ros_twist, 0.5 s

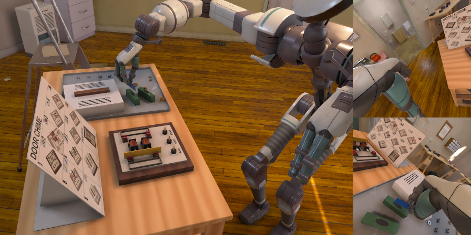R 569 -587 92, 1 0 -100, 100 -3 1, 0, tips 21 49 153, 34 67 154, 9 68 154. L 617 291 295, 0 0 -100, -100 -9 0, 119, tips 22 14 152, 30 -130 154, 6 -130 154. Base. Camera 1180 470 732, -54 -62 -57, -78 63 5

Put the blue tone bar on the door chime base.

right_twist: {linear: {x: 0.089, y: 0.181, z: 0.014}, angular: {x: 0.01, y: -0.02, z: 0.69}}
right_gripper: {position: 0.000}
right_thumb: {thumb_x: 0.000, thumb_y: 0.000, thumb_z: 0.000}
right_index: {index_x: 0.000, index_y: 0.000, index_z: 0.000}
right_middle: {middle_x: 0.000, middle_y: 0.000, middle_z: 0.000}
left_twist: {linear: {x: 0.000, y: 0.000, z: 0.000}, angular: {x: 0.00, y: 0.00, z: 0.00}}
left_gripper: {position: 0.119}
left_thumb: {thumb_x: 0.000, thumb_y: 0.000, thumb_z: 0.000}
left_index: {index_x: 0.000, index_y: 0.000, index_z: 0.000}
left_middle: {middle_x: 0.000, middle_y: 0.000, middle_z: 0.000}
cmd_vel: {linear: {x: 0.000, y: 0.000}, angular: {z: 0.000}}
